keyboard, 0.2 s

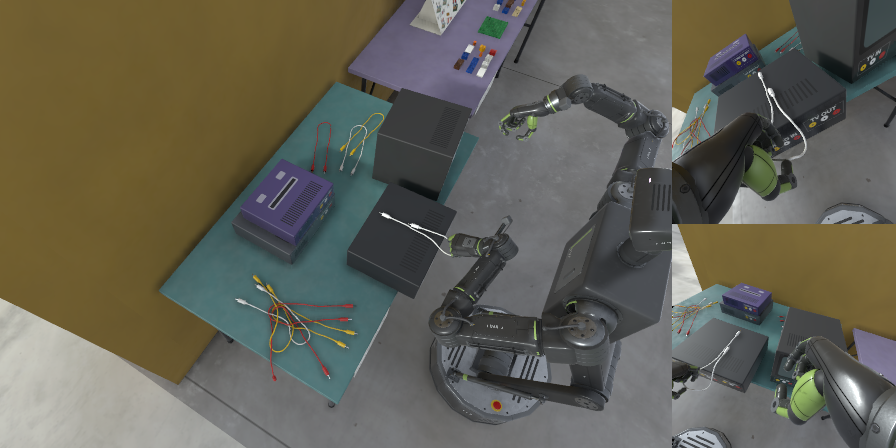R 559 977 897, -21 91 -37, -86 1 51, 11, tips 17 28 106, 18 66 107, 6 44 74, -10 40 66, -22 39 59. L 430 1253 638, 12 98 13, 87 -4 -50, 11, tips 18 -29 107, 17 -65 108, 6 -44 74, -10 -40 66, -22 -39 59. Base. Camera 1391, 0 86 51, 100 0 0

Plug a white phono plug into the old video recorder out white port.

L> a2 r19
